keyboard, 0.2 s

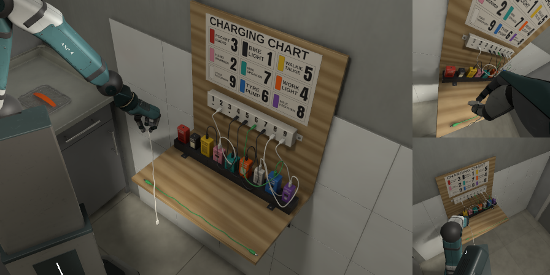R -198 896 1028, -13 99 10, 99 12 10, 1, tips 15 35 124, 16 57 125, 7 45 62. Base. Camera 1989, 0 67 74, 100 0 0

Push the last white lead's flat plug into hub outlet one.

> s1 x1 B 40 -2 -6.3
